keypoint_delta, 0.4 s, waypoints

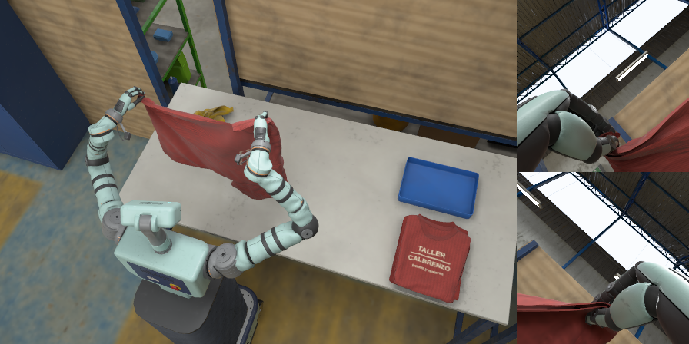R -102 1255 950, 13 49 86, 7 -87 49, 0, tips 13 32 106, 18 42 105, 3 40 105. L -555 1303 1118, 51 48 72, -28 88 -39, 0, tips 15 -34 103, 17 -48 105, 4 -47 105. Base. Camera 2877, -8 86 51, 100 9 0

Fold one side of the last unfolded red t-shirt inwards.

R486501464501501499502493503t502521492i499487494m501495497 L487509463501495503499503500t500489496i500511496m500503498 B500500500
